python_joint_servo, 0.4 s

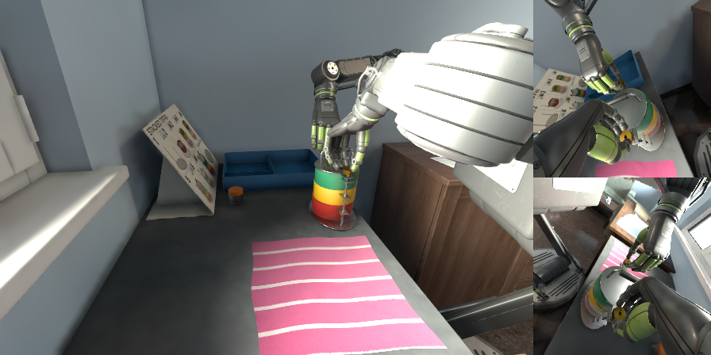R joints 122 57 -118 104 136 -68 -61, 412 -202 178, 0 -6 -100, -11 99 -6, 20, tips 14 29 124, 21 64 125, 4 64 125, -12 61 122, -27 62 109. L joints 106 22 -90 116 84 -63 44, 367 -61 182, -4 6 -100, -55 83 7, 15, tips 16 -33 123, 21 -64 125, 3 -62 125, -13 -58 122, -28 -61 110. Torso joints 284. Base. Camera 456 565 420, 17 -90 -41, -98 -18 -1
right.servo_j([2.129, 0.987, -2.052, 1.807, 2.368, -1.178, -1.065])
right.gripper.move(0.020)
right.move_thumb(0.014, 0.029, 0.124)
right.move_index(0.021, 0.064, 0.125)
right.move_middle(0.004, 0.064, 0.125)
right.move_ring(-0.012, 0.061, 0.122)
right.move_little(-0.027, 0.062, 0.109)
left.servo_j([1.858, 0.377, -1.577, 2.028, 1.468, -1.100, 0.764])
left.gripper.move(0.015)
left.move_thumb(0.016, -0.033, 0.123)
left.move_index(0.021, -0.064, 0.125)
left.move_middle(0.003, -0.062, 0.125)
left.move_ring(-0.013, -0.058, 0.122)
left.move_little(-0.028, -0.061, 0.110)
torso.move(0.284)
base.move(0.000, 0.000, 0.000)

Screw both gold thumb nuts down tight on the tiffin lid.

right.servo_j([2.362, 1.083, -2.261, 2.081, 1.985, -0.850, -0.180])
right.gripper.move(0.005)
right.move_thumb(0.017, 0.041, 0.121)
right.move_index(0.021, 0.059, 0.123)
right.move_middle(0.004, 0.062, 0.125)
right.move_ring(-0.012, 0.061, 0.121)
left.servo_j([1.684, 0.375, -1.448, 1.816, 1.872, -1.131, -0.273])
left.gripper.move(0.000)
left.move_thumb(0.016, -0.036, 0.122)
left.move_index(0.021, -0.061, 0.124)
left.move_middle(0.004, -0.060, 0.124)
torso.move(0.286)
base.move(0.000, 0.000, 0.001)
